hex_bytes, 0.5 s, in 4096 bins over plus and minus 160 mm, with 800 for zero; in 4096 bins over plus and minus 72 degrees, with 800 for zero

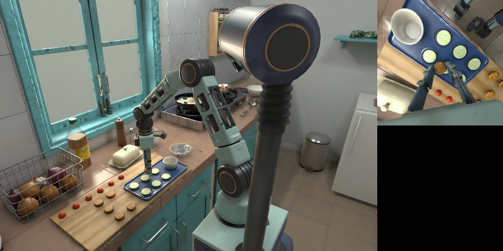R -193 673 980, 0 100 -1, 31 0 -95, 38. Base. Camera 750, 0 42 91, 100 0 0

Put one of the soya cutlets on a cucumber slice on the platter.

8A778680E800800800BA1800800800
